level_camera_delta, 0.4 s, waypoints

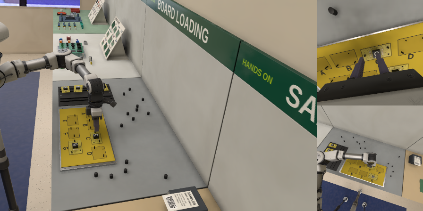R -238 817 1220, 1 100 0, 29 0 -96, 35. Base. Camera 1729, 4 48 88, 100 -9 0

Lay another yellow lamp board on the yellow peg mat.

R485468650500498501500
